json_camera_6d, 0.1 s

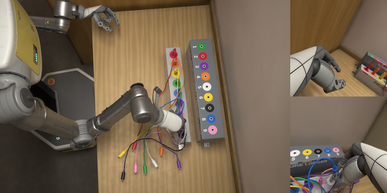R 132 83 1255, 21 -4 98, 84 51 -16, 1, tips 16 38 135, 17 62 136, 7 49 67, -11 47 60. L -145 -323 1421, 66 66 35, -65 74 -18, 12, tips 15 -30 134, 17 -71 135, 7 -47 80, -11 -44 71. Base. Camera 1460, -1 -24 -97
{"right": {"position": [0.132, 0.083, 1.255], "rotation": [0.496, -0.856, -0.143, 0.842, 0.515, -0.160], "gripper": 0.001, "thumb": [0.016, 0.038, 0.135], "index": [0.017, 0.062, 0.136], "middle": [0.007, 0.049, 0.067], "ring": [-0.011, 0.047, 0.060]}, "left": {"position": [-0.145, -0.323, 1.421], "rotation": [0.383, 0.105, -0.918, -0.646, 0.741, -0.185], "gripper": 0.012, "thumb": [0.015, -0.030, 0.134], "index": [0.017, -0.071, 0.135], "middle": [0.007, -0.047, 0.080], "ring": [-0.011, -0.044, 0.071]}, "base": [0.000, 0.000, 0.000]}

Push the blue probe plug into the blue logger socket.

{"right": {"position": [0.185, 0.071, 1.249], "rotation": [0.471, -0.826, -0.310, 0.830, 0.534, -0.160], "gripper": 0.000, "thumb": [0.022, 0.074, 0.118], "index": [0.024, 0.028, 0.118], "middle": [0.007, 0.049, 0.068], "ring": [-0.011, 0.047, 0.060]}, "left": {"position": [-0.145, -0.323, 1.421], "rotation": [0.383, 0.105, -0.918, -0.646, 0.741, -0.185], "gripper": 0.012, "thumb": [0.015, -0.031, 0.134], "index": [0.017, -0.071, 0.135], "middle": [0.007, -0.047, 0.079], "ring": [-0.011, -0.044, 0.072]}, "base": [0.000, 0.000, 0.000]}
